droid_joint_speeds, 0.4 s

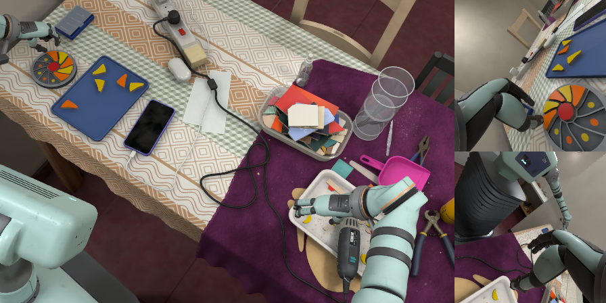R joints 102 70 -96 68 -61 104 40, 549 -275 171, 1 12 -99, -45 89 11, 61, tips 12 3 105, 18 76 105, 3 76 105. L joints 12 83 -8 81 124 -43 -33, 527 539 56, 20 -1 -98, -91 38 -19, 12, tips 13 -22 104, 13 -57 105, 6 -37 62. Torso joints 167. Base. Camera 134 -292 1155, 38 23 -90, 63 -77 7

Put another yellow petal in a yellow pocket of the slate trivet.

[0.00, 0.00, 0.00, 0.00, 0.00, 0.00, 0.00, 0.24, 0.000, 0.000, 0.000, 0.000, 0.000, 0.000, 0.000, 0.000, 0.000, 0.02, 0.00, -0.02, 0.02, -0.01, -0.01, 0.02, 0.85, 0.000, 0.000, 0.000, 0.000, 0.000, 0.000, 0.000, 0.000, 0.000, 0.000, 0.000, 0.000, 0.000]
